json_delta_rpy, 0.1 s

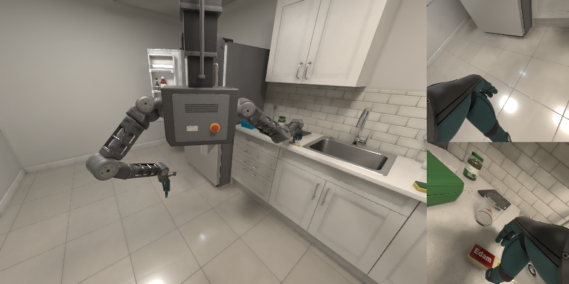R 363 -899 953, 4 -10 -99, 56 -82 10, 58, tips 15 11 124, 21 83 126, 4 84 125, -12 84 122. L 145 221 689, -35 0 -94, -94 0 35, 96, tips 15 12 123, 21 -106 124, 4 -106 125, -13 -107 122. Base. Camera -773 78 1472, 90 -18 -40, -18 -98 3

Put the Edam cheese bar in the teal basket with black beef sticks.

{"right": {"position": {"x": -0.2, "y": 0.3, "z": -3.5}, "grip": 0.58, "thumb": {"thumb_x": -0.1, "thumb_y": 2.6, "thumb_z": 0.0}, "index": {"index_x": 0.0, "index_y": -2.6, "index_z": 0.0}, "middle": {"middle_x": 0.0, "middle_y": -3.0, "middle_z": 0.1}, "ring": {"ring_x": 0.0, "ring_y": -2.9, "ring_z": -0.1}}}
